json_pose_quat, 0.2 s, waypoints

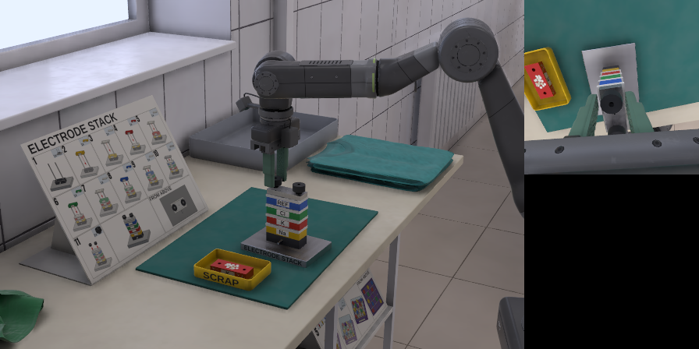R 649 -94 161, 0 0 -100, -46 -89 0, 33. Camera 446 1399 739, 14 -92 -35, -99 -15 0
{"arm": {"position": [0.649, -0.094, 0.161], "rotation": [0.001, -0.972, 0.234, 0.002], "gripper": 0.033}}

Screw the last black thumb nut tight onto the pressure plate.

{"arm": {"position": [0.649, -0.094, 0.162], "rotation": [-0.001, -0.974, -0.229, -0.001]}}
